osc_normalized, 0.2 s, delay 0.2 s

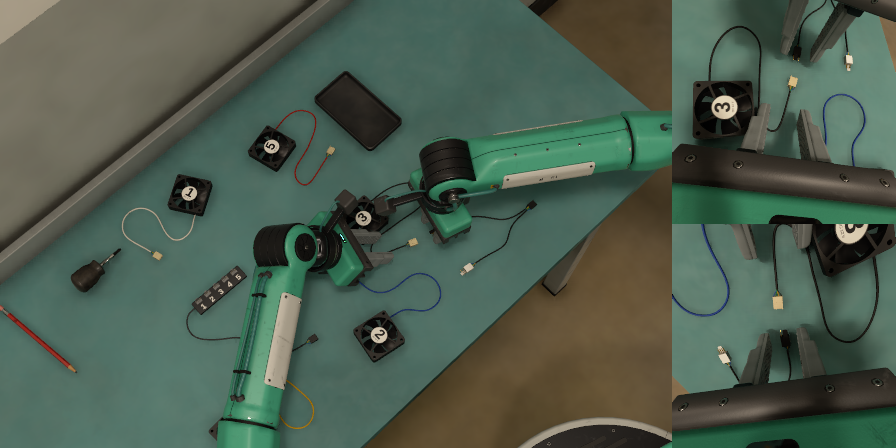R 604 115 28, -1 4 -100, 100 2 -1, 28. L 611 210 30, -5 -69 -72, -99 -4 11, 30. Base. Camera 143 454 1489, 34 -13 -93, -44 -90 -4

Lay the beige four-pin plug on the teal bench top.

[0.006, 0.040, -0.018, -0.029, 0.003, 0.001, 0.54, 0.012, 0.046, 0.002, 0.014, 0.038, 0.015, 0.45, 0.000, 0.000, 0.000]
